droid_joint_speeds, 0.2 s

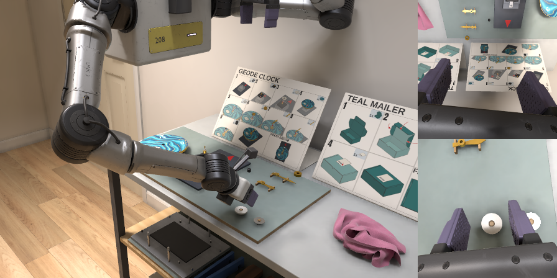R joints 49 37 -91 95 -90 33 -53, 411 -52 70, -5 70 -71, 100 8 0, 56. L joints 83 35 -49 144 -64 113 12, 275 145 503, 1 -5 -100, -98 18 -2, 94. Torso joints 584. Base. Camera 1006 -779 670, -64 64 -42, 70 71 1

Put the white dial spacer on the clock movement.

[-0.07, -0.05, 0.01, -0.12, 0.05, -0.03, -0.12, 0.40, 0.00, 0.00, 0.00, 0.00, 0.00, 0.00, 0.00, 0.00, -0.001, 0.000, 0.000, 0.00]
